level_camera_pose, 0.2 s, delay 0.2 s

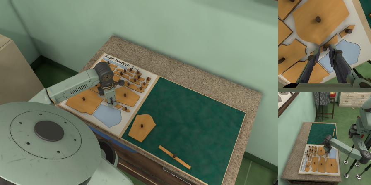R -167 997 604, 0 100 0, 39 0 -92, 28. Base. Camera 1042, -1 84 55, 100 2 0
R458749401500600500539500408028 B500500500

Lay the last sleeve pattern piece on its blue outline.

R465742395500600500538500408028
